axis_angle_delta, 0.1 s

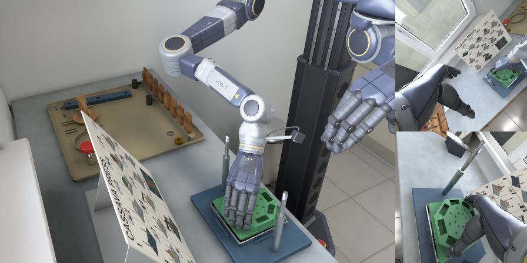R 455 176 65, 0 0 -100, 85 52 0, 96, tips 16 -24 117, 22 117 117, 5 117 120, -12 116 117, -28 109 99. L 446 373 392, 0 0 -100, -88 48 0, 96, tips 15 12 123, 21 -106 124, 4 -106 125, -13 -107 122, -28 -104 102. Base. Camera 944 539 725, -54 -61 -59, -75 67 -1

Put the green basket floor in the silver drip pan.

right position: 0.0 -0.1 -0.5; rotation: 0.37 0.69 0.62 0.6; thumb: -0.5 0.9 0.2; index: 0.0 -1.5 0.6; middle: 0.1 -0.9 0.2; ring: 0.0 -1.1 0.4; little: 0.0 0.0 0.0
left position: 0.0 0.0 0.0
base: 0.0 0.0 0.0
